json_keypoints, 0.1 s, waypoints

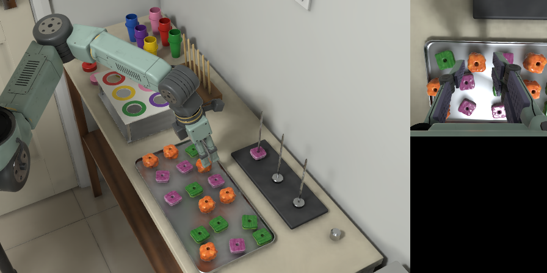R 693 42 71, 24 5 -97, 21 -98 0, 44. Base. Camera 421 -857 1049, 21 68 -70, 95 -30 -1
{"arm": {"points": [663.6, 35.9, 187.5, 686.0, 73.0, 71.1, 699.2, 10.6, 71.2]}, "base": [0.0, 0.0, 0.000]}

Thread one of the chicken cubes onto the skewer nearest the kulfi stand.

{"arm": {"points": [655.5, 37.7, 184.7, 677.5, 74.8, 68.2, 689.9, 12.3, 68.1]}, "base": [-0.3, 0.4, 0.000]}
